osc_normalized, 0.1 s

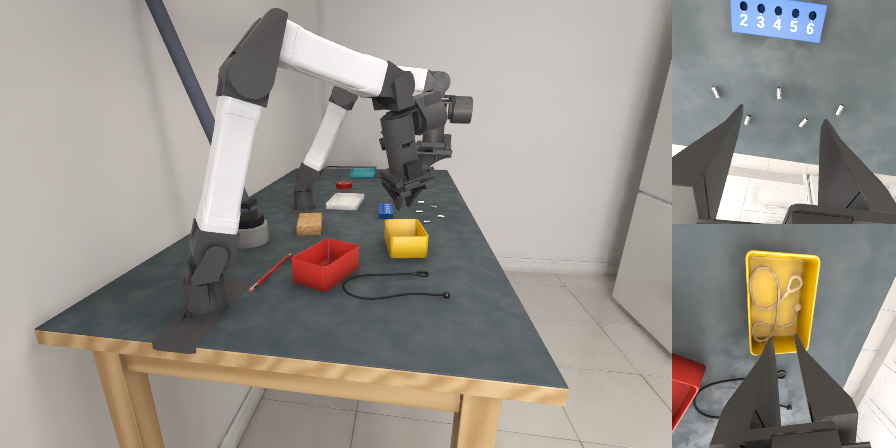R 369 -13 960, 19 16 -97, 88 40 24, 21. L 398 293 968, -4 -2 -100, 2 100 -2, 75. Camera 372 -773 1171, -18 93 -32, 98 18 -2

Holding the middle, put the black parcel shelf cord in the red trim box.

[-0.037, -0.128, -0.017, -0.028, 0.020, 0.011, 0.36, 0.000, 0.000, 0.000, 0.000, 0.000, 0.000, -1.00]
